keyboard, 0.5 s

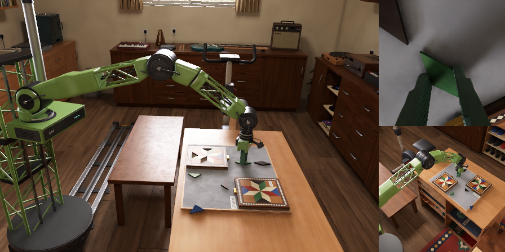R 283 816 1342, 0 100 0, -42 0 -91, 30. Base. Camera 831, 1 42 91, 100 -2 0

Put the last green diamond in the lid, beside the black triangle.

> a22 r31 q6 x5
